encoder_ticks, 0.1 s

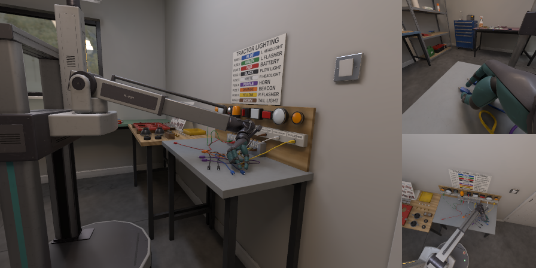R joints 12 76 292 -50 -103 166, 690 -322 807, 7 -63 -77, -97 -24 10, 3, tips 15 31 122, 16 63 122, 6 36 86, -9 31 79, -18 32 70. Torso joints 634. Base. Camera 341 -1054 1074, 23 96 -17, 97 -23 2
2188,2908,292,1484,875,3939,3,15,31,122,16,63,122,6,36,86,-9,31,79,-18,32,70,634,0,0,2048

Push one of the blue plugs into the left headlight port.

2190,2900,295,1484,883,3944,1,15,35,122,16,64,122,6,36,86,-9,31,77,-18,32,70,634,0,0,2048
